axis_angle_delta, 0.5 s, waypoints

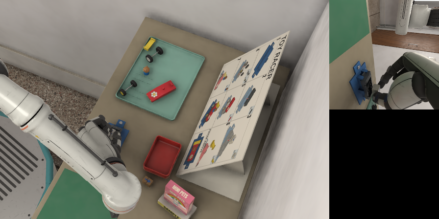R 318 -475 66, 79 25 -56, -30 95 1, 1, tips 30 47 177, 30 81 179, 7 57 90, -14 54 84, -30 54 77. Camera -96 -945 1328, 40 28 -88, 64 -77 5

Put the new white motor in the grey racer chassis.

position: 0.0 0.0 -1.6; rotation: 0.61 0.04 0.79 1.2; gripper: 0.0; thumb: 0.1 0.9 -0.2; index: -0.1 -0.9 -0.3; middle: 0.0 0.1 0.0; ring: 0.0 0.0 -0.1; little: 0.0 0.0 0.1
